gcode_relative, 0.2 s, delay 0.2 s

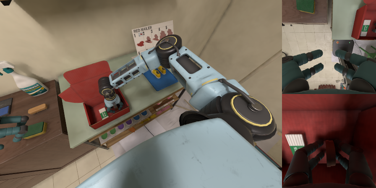R 431 -14 18, 0 0 -100, -2 -100 0, 24, tips 19 -21 131, 19 19 131, -19 20 131, -19 -20 131. L 367 304 245, 0 0 -100, -1 -100 0, 25, tips 19 20 110, 19 -20 109, -19 -20 109, -19 20 109. Base. Head -32 56. Camera 118 1 579, 47 -32 -82, -53 -85 3

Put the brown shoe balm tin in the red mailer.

T1 G91 G1 X0.0 Y0.0 Z0.0 A0.0 B0.0 C0.0 S44.3
T1 M100 (thumb) 0.0 -1.7 -0.1
T1 M100 (index) 0.0 3.0 -0.5
T1 M100 (middle) 0.0 2.1 0.0
T1 M100 (ring) 0.0 -2.1 0.0
